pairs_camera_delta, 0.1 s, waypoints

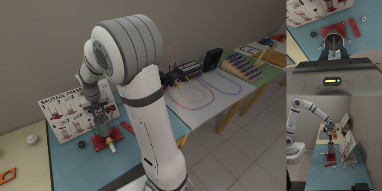R -228 97 690, 0 74 67, 93 -25 27, 36. Base. Camera 775, 0 -74 -67

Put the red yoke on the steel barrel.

position x=+0 y=-7 z=-8 rotation rx=-0.4 ry=+0.2 rz=-0.5 | base forward=+0 left=+0 turn_left=+0.0
